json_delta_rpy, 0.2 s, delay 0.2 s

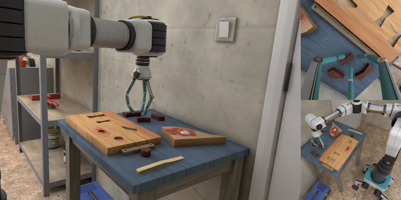R 622 215 50, 0 0 -100, -19 98 0, 45, tips 0 -29 200, 25 14 200, -25 14 200. Camera 18 -720 350, 56 80 -22, 82 -56 6

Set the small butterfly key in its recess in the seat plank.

{}
